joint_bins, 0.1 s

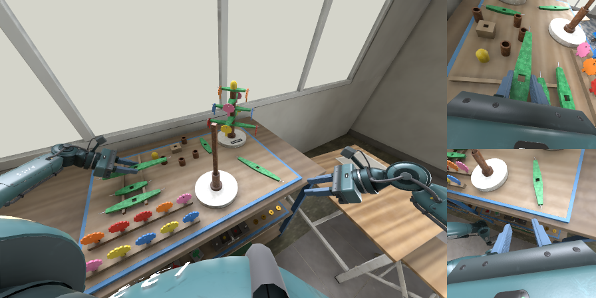R joints 31 58 -33 109 -88 64 -39, 461 -200 121, 25 66 -71, 94 -35 0, 42. L joints 5 71 -12 73 -51 67 -87, 451 464 75, 44 -67 -59, -84 -55 0, 33. Torso joints 389. Base. Camera 113 18 527, 75 16 -64, 21 -98 0

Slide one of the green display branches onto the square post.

128 128 128 128 128 128 128 98 140 124 125 130 126 136 131 3 128 128 128 128
